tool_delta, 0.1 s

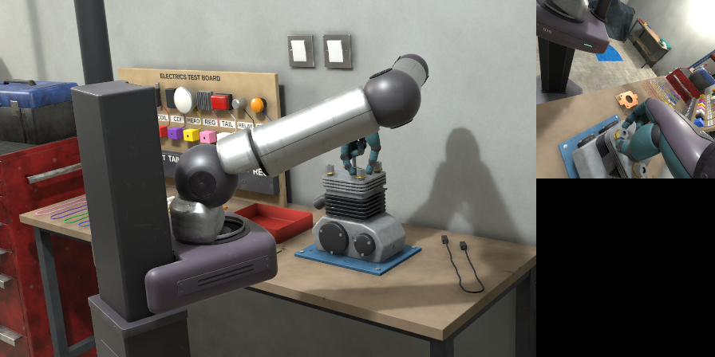R 173 432 1620, 0 100 0, -99 0 16, 11, tips 14 29 124, 15 65 125, 7 45 63, -10 43 56, -22 42 51. Base. Camera 1451, -2 26 97, 100 7 0

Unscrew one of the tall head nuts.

R501500500500500568506t501496500i500503500m500500506r500498506l500499503 B500500500
